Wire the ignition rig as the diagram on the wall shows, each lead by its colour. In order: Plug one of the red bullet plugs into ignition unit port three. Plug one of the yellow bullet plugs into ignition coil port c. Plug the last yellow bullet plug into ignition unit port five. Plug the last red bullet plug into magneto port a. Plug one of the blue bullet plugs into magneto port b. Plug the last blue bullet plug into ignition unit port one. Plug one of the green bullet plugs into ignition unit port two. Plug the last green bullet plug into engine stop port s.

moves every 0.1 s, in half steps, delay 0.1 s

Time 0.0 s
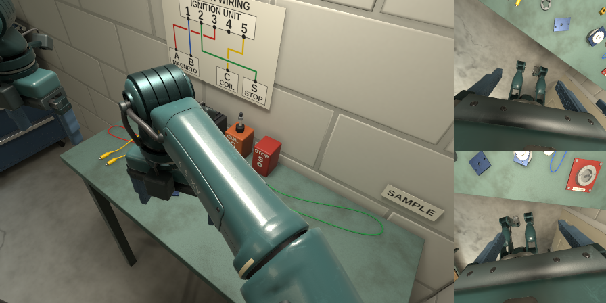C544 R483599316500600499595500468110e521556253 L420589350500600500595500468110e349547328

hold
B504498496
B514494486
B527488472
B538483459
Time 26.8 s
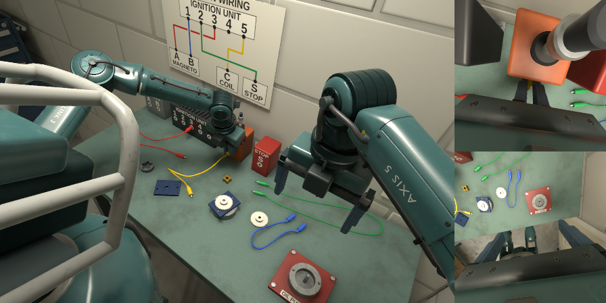C544 R538598317500600500579500439110e554556245 L507656408513597518579501439011e429579392

hold
L504498511
L499500503
L498500501e495486496
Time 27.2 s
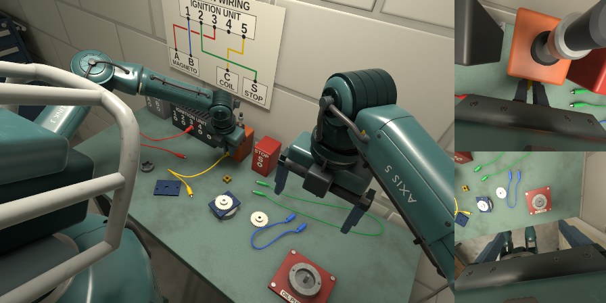C544 R539599318500600500579500439110e554556245 L507657408514597519580500439011e428578392

hold
L498498501
hold
hold
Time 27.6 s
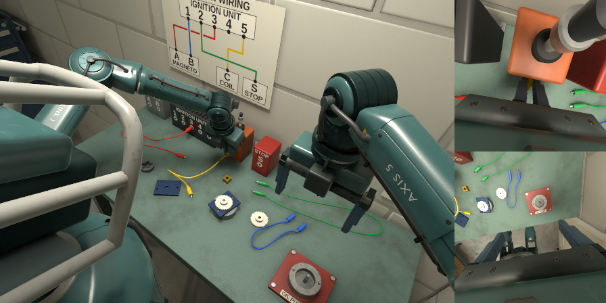C544 R539599318500600499579500439110e554556245 L507657408515597521580500440011e428577392

L499498503502500499517
hold
L501500502
hold
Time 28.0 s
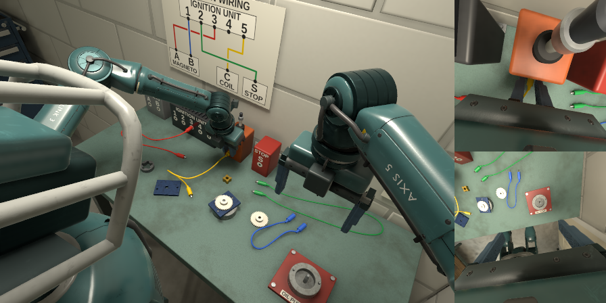C544 R539599318500600499579500439110e554556245 L507656408516596521580500440028e428577392

hold
hold
hold
hold
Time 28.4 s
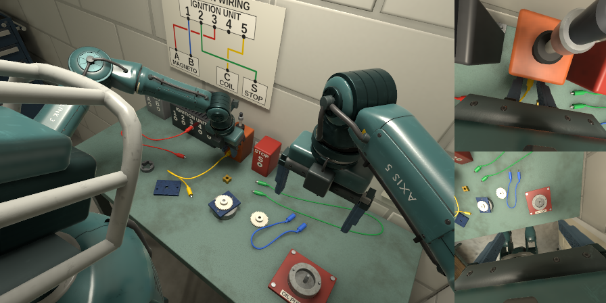C544 R539599318500600499579500439110e554556245 L507657409516596521580500440028e428577392

L492472490
L484446479500506500500
L475444468500528500500
L469462460499550503500
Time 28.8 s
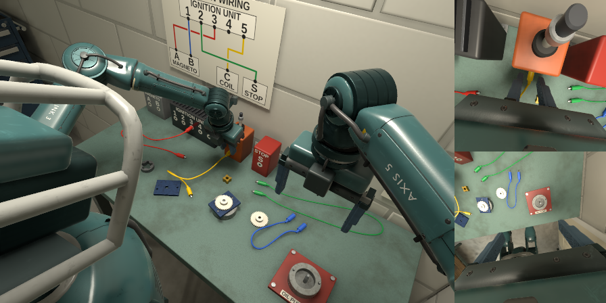C544 R539599318500600499579500439110e554556245 L505649405517596521577500436028e422573391

L467478461499562503500e444496510
L468490463498566501500e447504511
L470496462500568500500e449514512
L469500465500568500500e454520512
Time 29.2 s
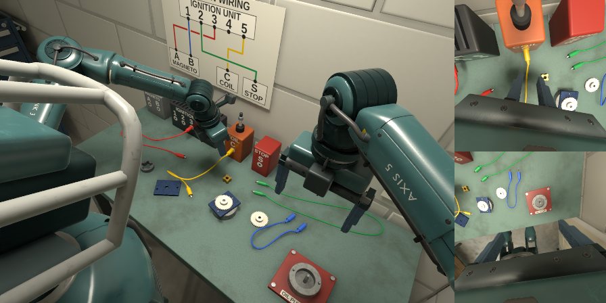C544 R539599318500600500579500439110e554556245 L498645397524597510539500408028e410574394

L469502465498568501500e460520511
L469502465499568503500
L469500465501568502500
L467502465500568500500
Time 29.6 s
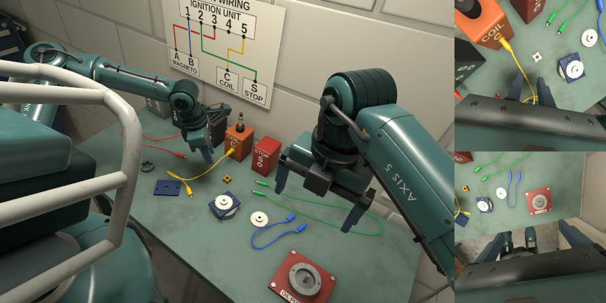C544 R539599318500600500579500439110e554556245 L491645389525597497488500401028e402578396

L467502465500568500500e478518505
L466502464501568502500e481512503
L467504465501568502500e486512503
L467510468500568500500
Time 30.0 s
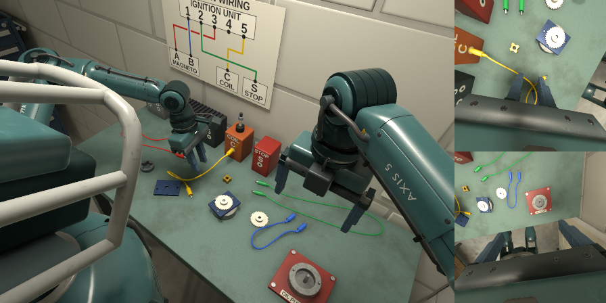C544 R539599318500600500579500439110e554556245 L483645381521597485440500420028e397582397

L470524471500566500500
L476536477501560502500
L485550485501544502500
L494554494500528500500e515520506
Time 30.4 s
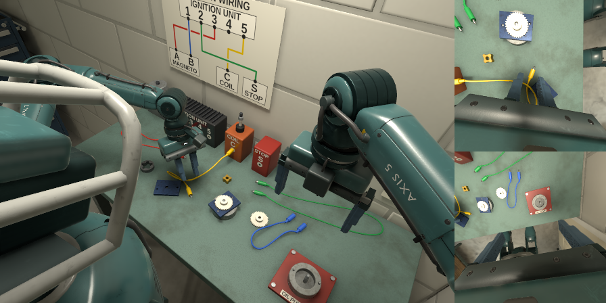C544 R539599318500600499579500439110e554556245 L477651375511597477410500456028e398588399

L497536499500514500500
hold
L500500500500500500500
hold
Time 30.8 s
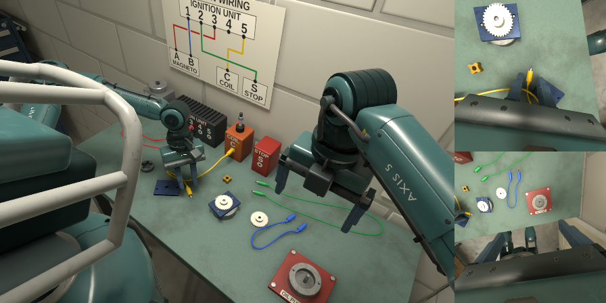C544 R539599318500600499579500439110e554556245 L477657375509597476406500465028e399589399

L501500502
hold
L500500500
hold
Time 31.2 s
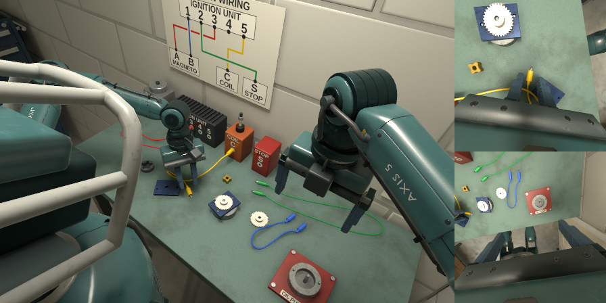C544 R539599318500600499579500439110e554556245 L477657375509597476406500465028e399589399

L500502500500500500495
L500516500500496500500
L498530501500494500500
L498534501
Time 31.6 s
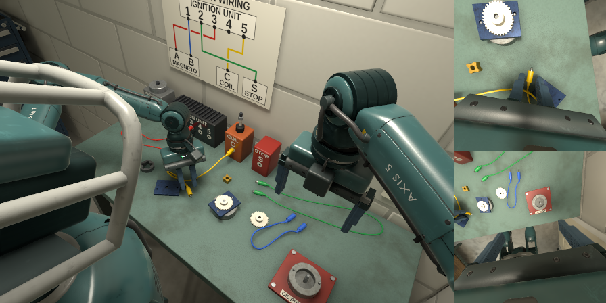C544 R539599318500600499579500439110e554556245 L477660375509597476407500462023e399591399

L500532500
L500524500
L500514500
hold
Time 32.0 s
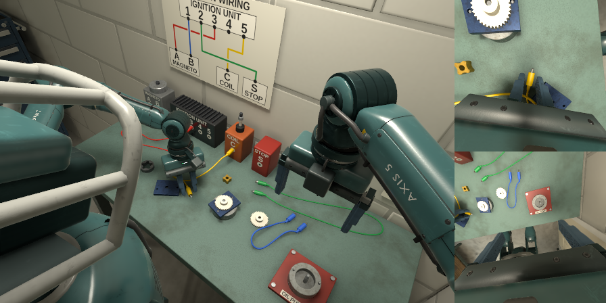C544 R539599318500600499579500439110e554556245 L477666375510597476407500462023e400593400

hold
L500502500500500500477
hold
hold
hold
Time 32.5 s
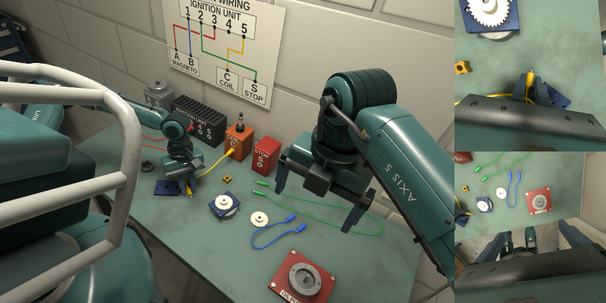C544 R539599318500600500579500439110e554556245 L476666375509597476407500462012e400593400

hold
hold
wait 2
L502468499
L501436502499496498500e487470493
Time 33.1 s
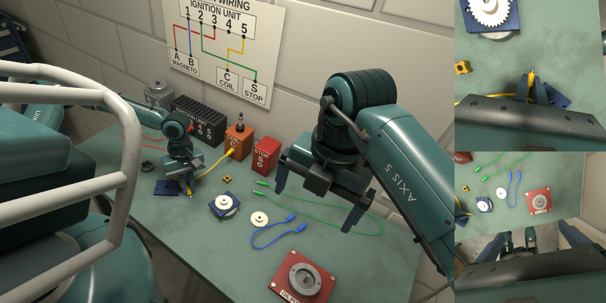C544 R539599318500600499579500439110e554556245 L477663375510597476407500462011e399592400

L502420512500478500500e479462491
L505422525500460500500e476468490
L506440536498444501500e474470489
L507462542497432499500
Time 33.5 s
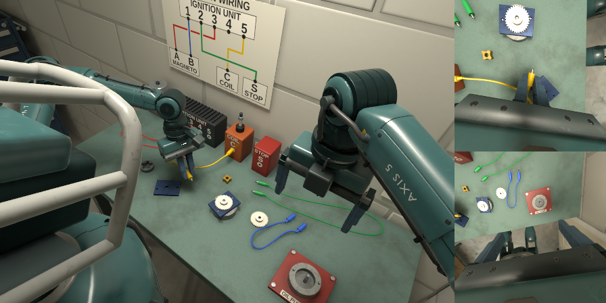C544 R539599318500600499579500439110e554556245 L477647380516597479422500438011e394585397

L506478545499428498500
L506486545500430500500
L505490543500430500500e492484493
L506492545500428500500e496480493
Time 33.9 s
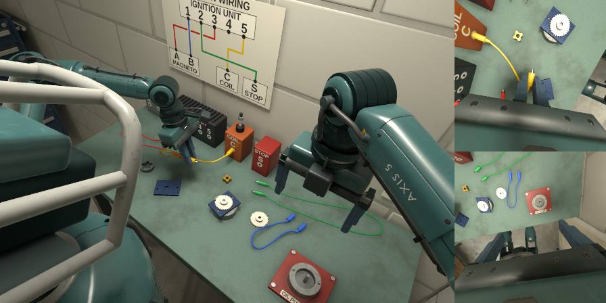C544 R539599318500600499579500439110e554556245 L479644390525596491465500406011e391582396

L504498545500430500500e502484495
L504502545500430500500e504486495
L503506544500428500500e507486496
L503510544499428498500e514486497
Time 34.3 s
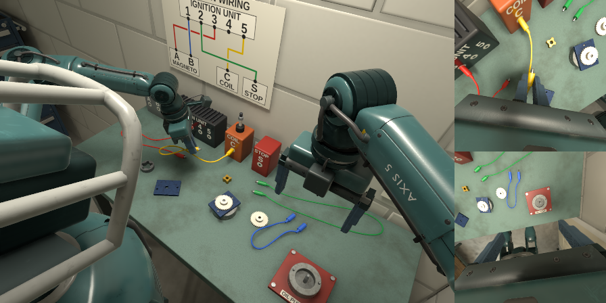C544 R539599318500600499579500439110e554556245 L480644400525597505519500402011e392579395

L503514544499430498500e520488498
L502516545500430500500e525490500
L504524545500432500500e533494502
L507536546500438500500
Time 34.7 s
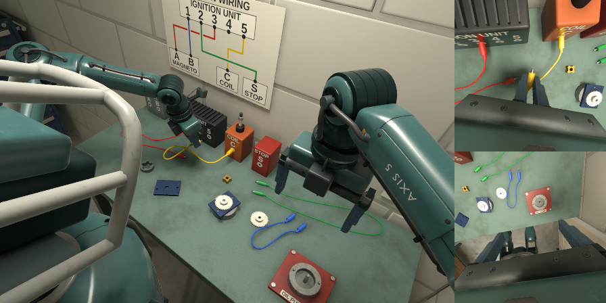C544 R539599318500600500579500439110e554556245 L481648410520597517566500425011e397576395

L513546541500460500500e535528513
L516548530500484500500e522540515
L509532516e514524508
hold
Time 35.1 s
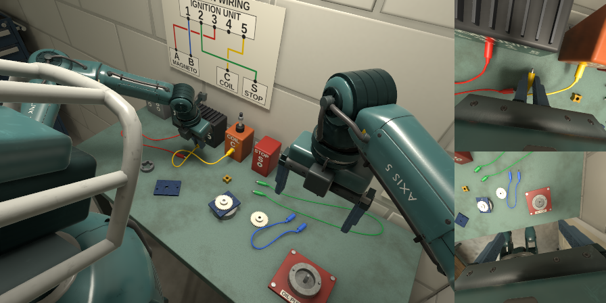C544 R539599318500600499579500439110e554556245 L483657416516597520579500439011e403582397

L500500500
hold
L500500500
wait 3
L504498511502498499500
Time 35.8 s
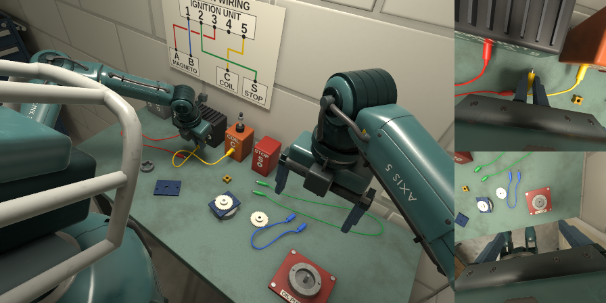C544 R539599318500600499579500439110e554556245 L483657416516597520579500439011e403582397

L507496521503496496500
L511498524
L513500520502500499500
L514500517
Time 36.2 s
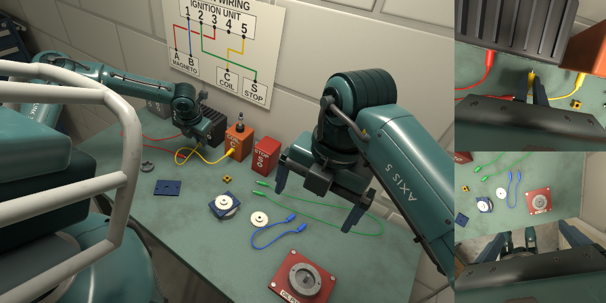C544 R539599318500600499579500439110e554556245 L485657420517596522580499440011e405583398

L512498518
L516496521502500499500
L521496530
L520496528504500495500
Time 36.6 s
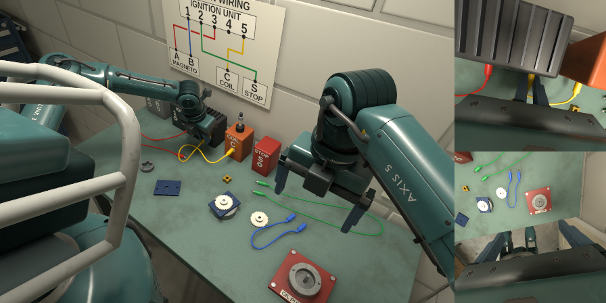C544 R539598317500600500579500439110e554556245 L487656423516597521580500440011e408584398

L514496522506500494500
hold
hold
L506498511
